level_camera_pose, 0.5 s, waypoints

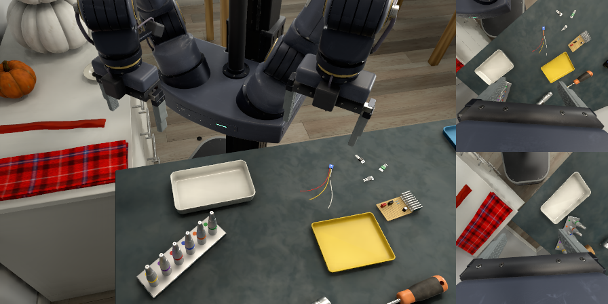R -178 489 494, -1 100 -1, 88 0 -48, 109. L 166 447 424, 0 100 0, 88 0 -47, 110. Camera 1573, 1 78 63, 100 -1 0
R456622373499600499588500452109 L541612356500600500588500453110

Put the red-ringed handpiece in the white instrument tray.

R472639334477594475578502437036 L542612356
